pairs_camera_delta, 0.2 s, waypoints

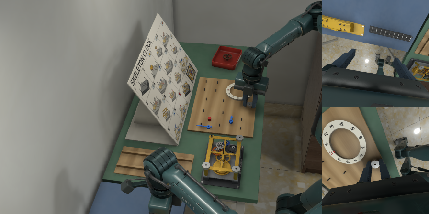R 327 -13 1627, 8 73 68, 91 23 -35, 22. L 13 279 1123, 6 73 68, 22 -67 70, 110. Base. Camera 1139, -7 -73 -68

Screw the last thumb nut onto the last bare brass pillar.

R: position x=-8 y=-15 z=-24 rotation rx=-1.3 ry=-14.2 rz=-13.0 grip=-22 | L: position x=+0 y=+0 z=+0 | base forward=-1 left=+0 turn_left=+0.0
